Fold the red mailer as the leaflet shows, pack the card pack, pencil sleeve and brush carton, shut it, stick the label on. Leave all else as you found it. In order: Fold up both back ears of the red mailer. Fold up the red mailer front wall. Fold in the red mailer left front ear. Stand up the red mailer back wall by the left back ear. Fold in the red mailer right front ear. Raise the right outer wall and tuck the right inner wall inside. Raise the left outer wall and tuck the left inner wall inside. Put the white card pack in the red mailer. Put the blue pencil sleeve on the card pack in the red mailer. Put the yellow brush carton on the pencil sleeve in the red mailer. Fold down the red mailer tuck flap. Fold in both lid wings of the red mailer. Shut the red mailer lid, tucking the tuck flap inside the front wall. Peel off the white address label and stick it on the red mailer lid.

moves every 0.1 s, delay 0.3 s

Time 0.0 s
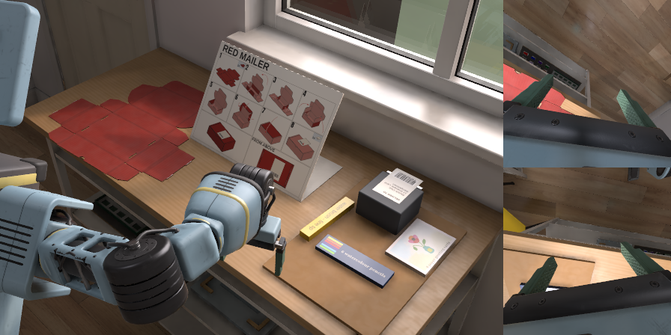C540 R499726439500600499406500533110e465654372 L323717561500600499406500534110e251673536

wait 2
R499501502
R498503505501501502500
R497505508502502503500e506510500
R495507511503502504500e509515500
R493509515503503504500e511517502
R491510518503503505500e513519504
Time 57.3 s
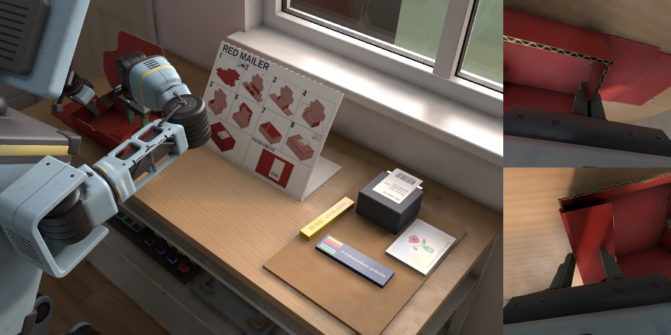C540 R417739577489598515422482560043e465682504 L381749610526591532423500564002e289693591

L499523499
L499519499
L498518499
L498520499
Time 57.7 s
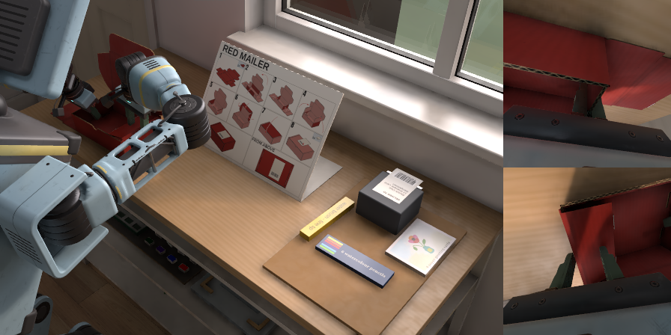C540 R417740577489598515422482560043e465682504 L381752610527591532423500564003e289695591

hold
hold
R501502501502500502510
R501502501505501507500
R502503501508501510508
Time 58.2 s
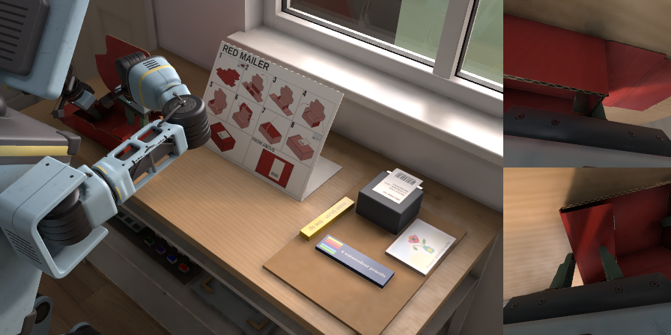C540 R417740577489598515422482560043e465682504 L381753610527590533423500564003e289695591

R503502501509500511500
R502502500509500512494
R501503501504501506500
R500506502499501499500
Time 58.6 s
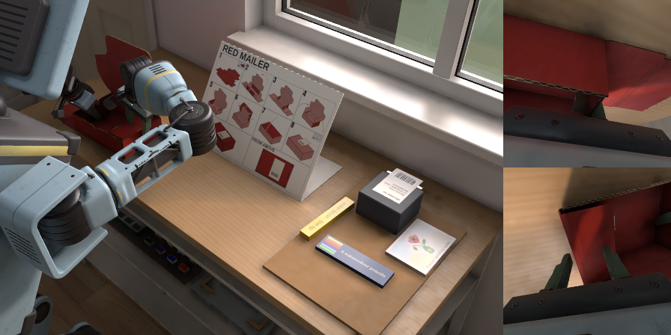C540 R418740577481596522425472559053e470684500 L381753610527590533423500564003e289695591

R499507503496500495500
R500507503495500494494
R501507502495500494500
R501508502495500494500
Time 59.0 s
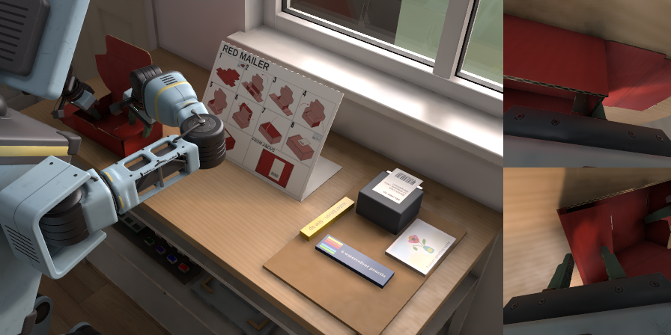C540 R418741576473592529428461558047e474688496 L381753610528590533423500564003e289695591

R501508501495501494500
R500506501496501495500
R501504501
hold
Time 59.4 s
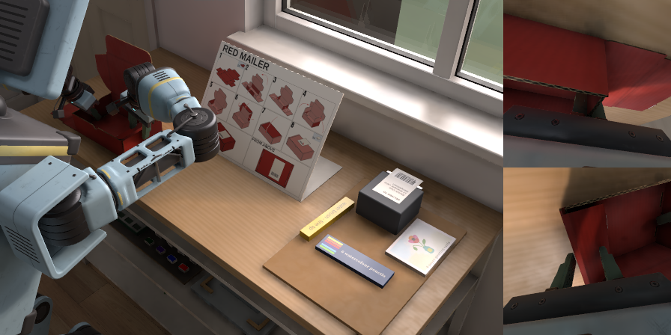C540 R418743577481596522425472560041e470687500 L381753610528590533423500564003e289695591

hold
R500502502499500500497
R500505502497500497497
R500508503494499494497e487494511
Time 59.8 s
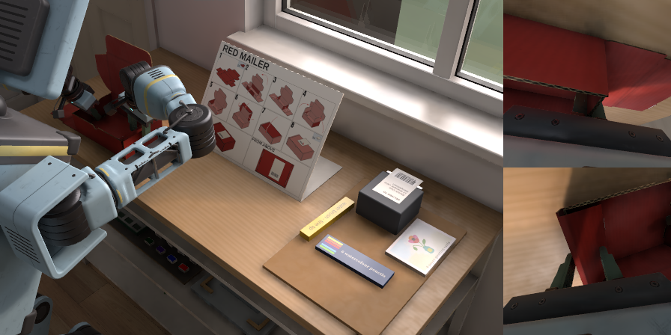C540 R418744576486597519424477561041e468686502 L381753610528590533423500564003e289695591

R500509503493499493500
R500510503493500492500
R501511502493501492500
R501511501494500493500
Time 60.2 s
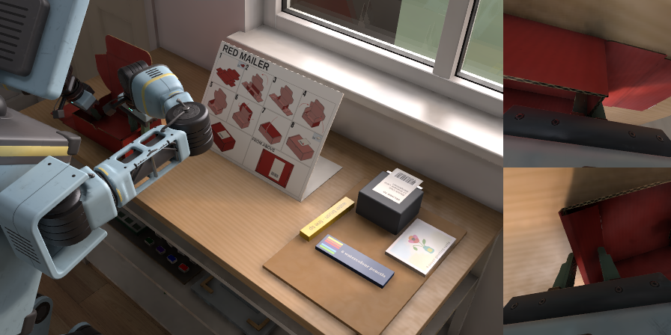C540 R418746576490598515423483562036e466685504 L381753610527590533423500564003e289696591

R501511501494500493500
R502511500494500493490
R506507497493501492490
R509503495493500491490
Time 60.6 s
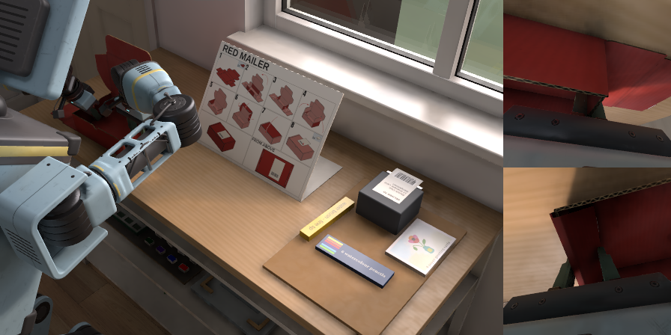C540 R418749577501600505422497563036e459684510 L381753610528590533423500564003e289696591

R508502495493500491490
R505502497494500494490
R503502499497500497490
R501501501499500499490
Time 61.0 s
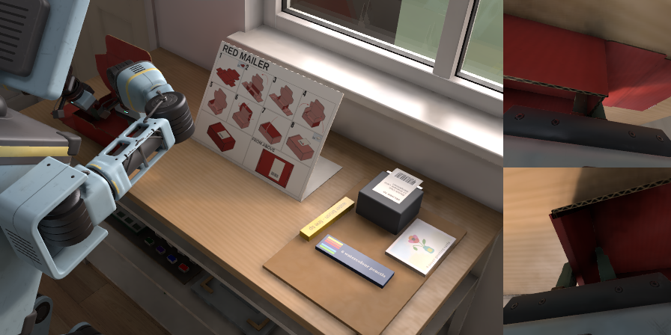C540 R420751575511599498423510562028e455684512 L381753610528590533423500564003e289696591

R499500503501500501492
R499499503503500504493
R499501503503500505494
R499502503502500503495
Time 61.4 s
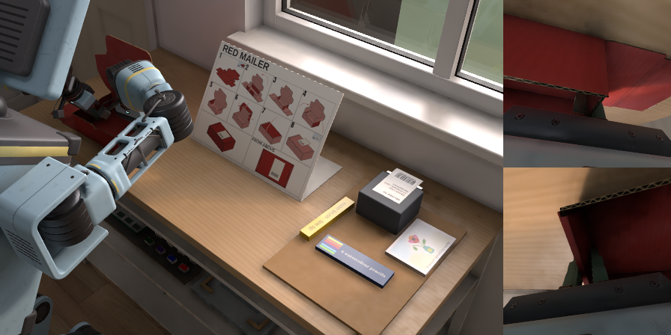C540 R421750574513599496423513562015e454684513 L381753610528590533423500564003e288696591

R499502503501500501495e500497500
hold
hold
hold
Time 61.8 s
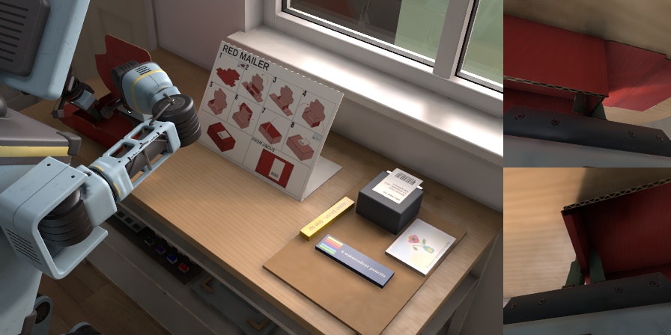C540 R421750575504600502422502563009e459685509 L381753610528590533423501564003e288696590

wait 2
R499501502499500499507
R499503502
R499507502
R499510502
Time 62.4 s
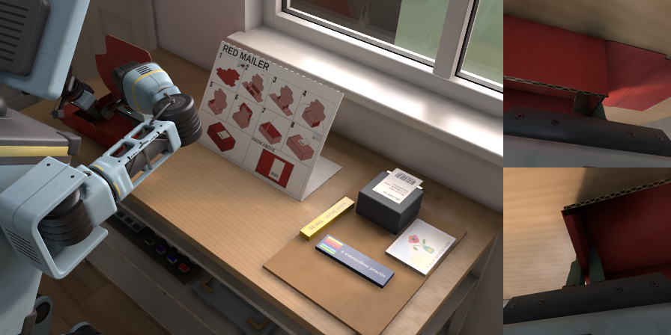C540 R421750575504600503422501563009e459684509 L381753610528590533423500564003e288696590

R499514502
R499518502
R500523502
R500523502498500498507
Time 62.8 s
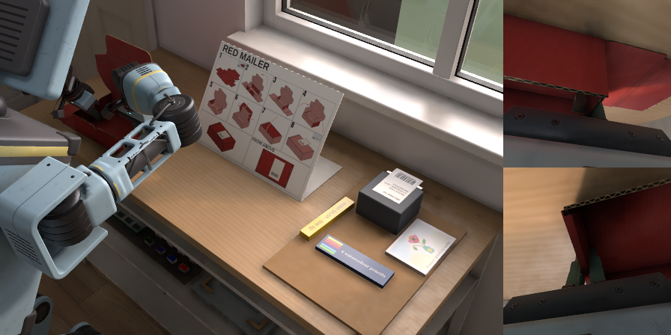C540 R421751575504600503422501563009e460684509 L381753610528590533423500564003e289696591

R499518502
R499513502498500499500
hold
hold
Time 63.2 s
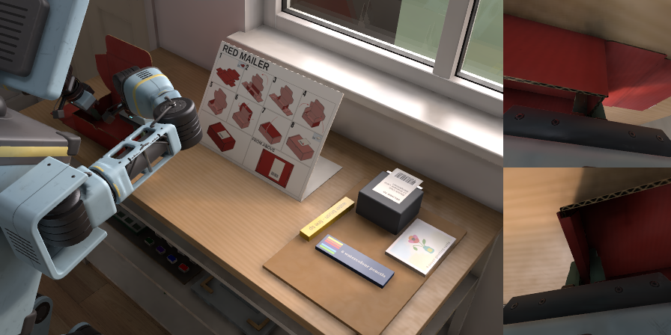C540 R421755575504600504422501563010e460687509 L381753610528590533423500564003e289696591

hold
hold
L498520499498500502517
hold
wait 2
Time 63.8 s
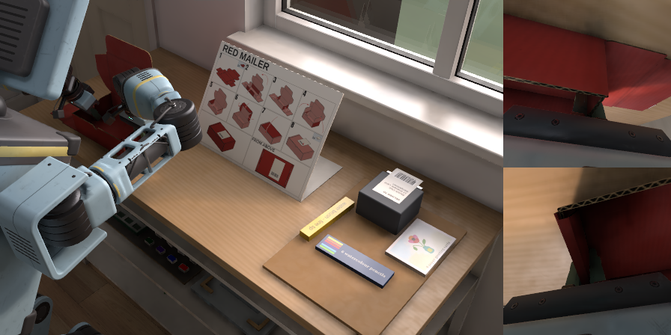C540 R421755575504600504422501563010e460687509 L381753610528590533423500564003e289696591

L501514497496500503500
L501503497494500505500e509494502
L502486497491500507500
L502465500489500508500
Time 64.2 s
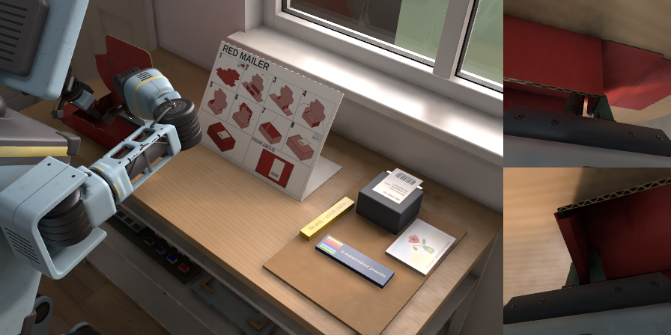C540 R421755575504600504422501563010e460687509 L380753610527590534423499563019e288696590

L497453505487500509497
L489457510486501509500
L478473517487501507493e498485499
L466493525489500504500e486495498
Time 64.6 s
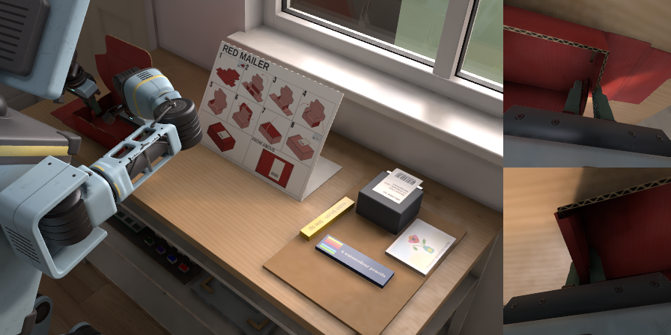C540 R421755575504600504422500563010e460687509 L380743610517596522423500563019e293691591

L457508529492500502500e475502496
L454517526495500500500
L454520522497500500491
L456521520497500500500
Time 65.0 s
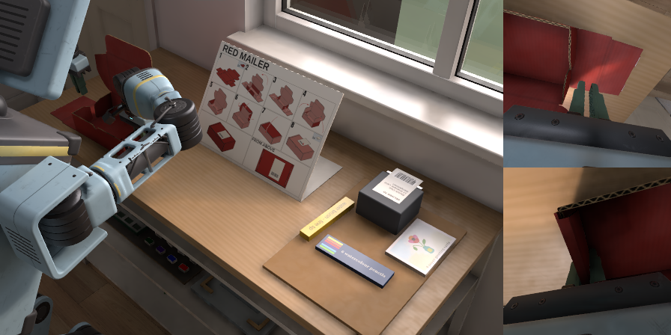C540 R421755575503600504422500563010e459687509 L369734617509600504423504564009e292685591

L463517517
L475512512499500500500
L486508507
hold
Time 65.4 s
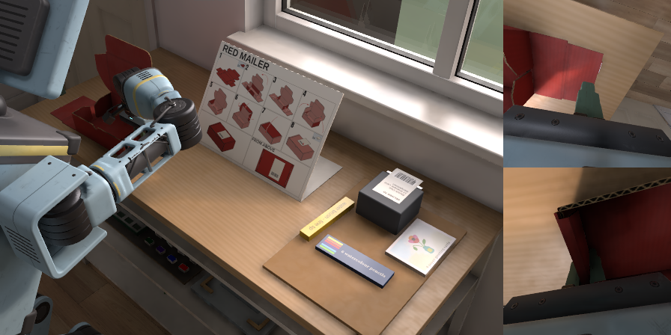C540 R420755575503600504422500563010e459686509 L348742627510600499423508564000e277689588

L499502502
hold
hold
L503508504500500502500
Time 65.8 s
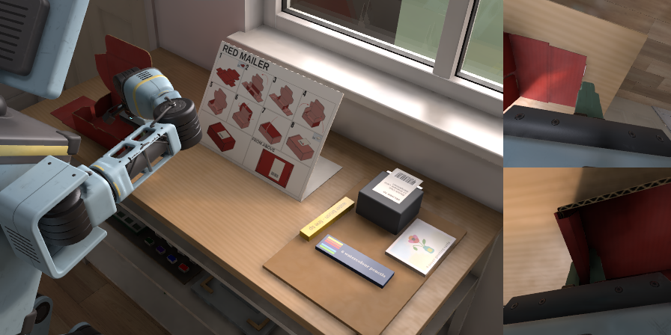C540 R420755575503600504422500563010e459686509 L345743628510600499423508564000e275690587

L505515507501500503500
L508523511503500504500
L510526514504500505500e519504506
L509523511504500504500
L507515508503500503500
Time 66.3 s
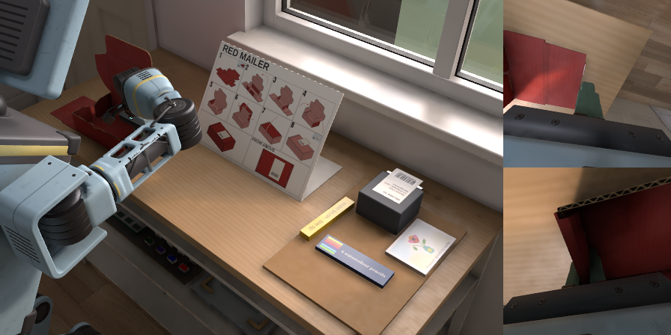C540 R420755575503600504422500563010e459686509 L346747630507600500423505564000e277691588

L508508501
L512505496
L511499495
L506495497
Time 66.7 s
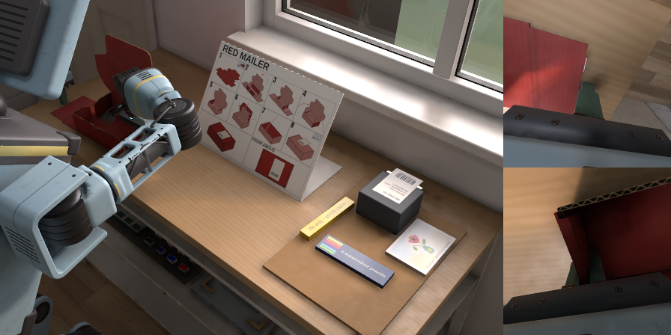C540 R420755575503600504422500563010e459687509 L349754633501600504423498564000e284693589

L502499501
L499508504
L503509500
L508504496
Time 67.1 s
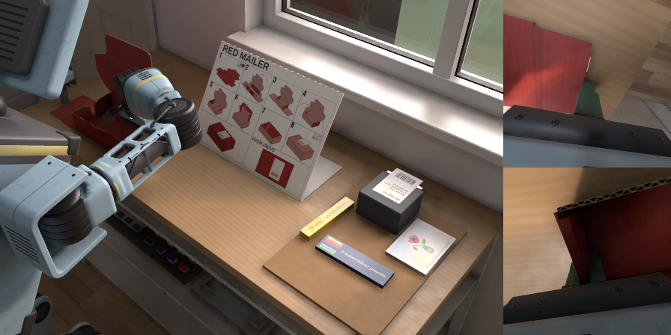C540 R420755575504600504422501563010e460687509 L350753633500600505423496564000e285692590

L509499495499500499500
L508491495498501497500
L510482494497501496500
L512476492496501495500
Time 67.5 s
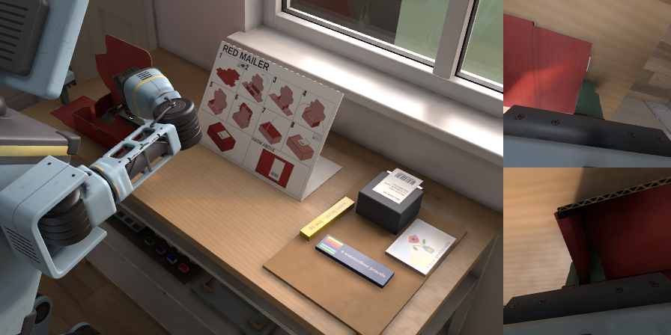C540 R420755575504600504422501563010e460687509 L350754633500600506423496563000e285693590

L515474490495501495500e501489500
L517475488495501495500
L519478487497500496500
L518481488
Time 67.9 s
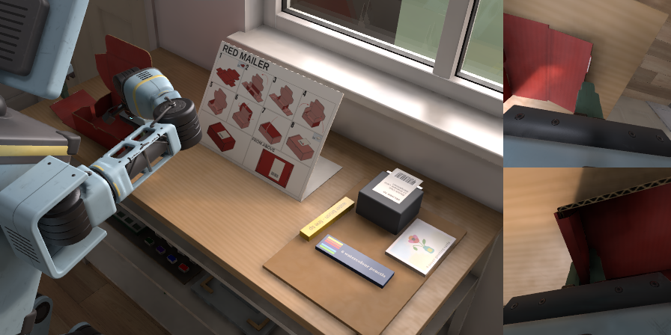C540 R420755575504600504422501563010e460687509 L352746632504600503423501564000e284691590

L516489490500500500500
L512498492502500503510
L506505497504500505500
L500508501505500506530
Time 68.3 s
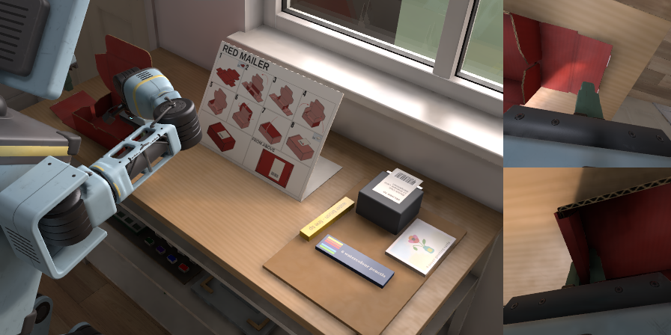C540 R420755575503600504422500563010e459687509 L359736626507600500423506564000e286687590

L496511504504500505500
L495511505503500504526
L497503504
L501493501500500501516
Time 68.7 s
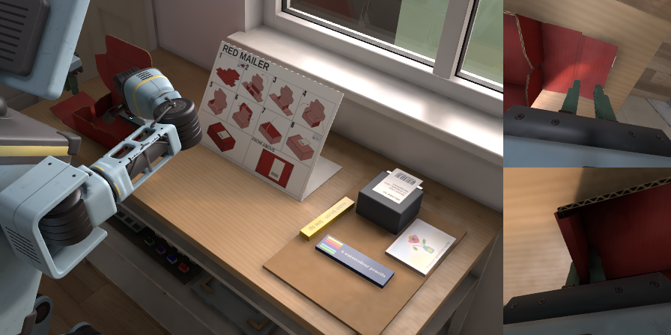C540 R420755575503600504422500563010e459687509 L361738625500600506423496564030e290687591

L508486495498500498500
L514485491497500496500e503493500
L510490493497500497500e503492500
Le501498500
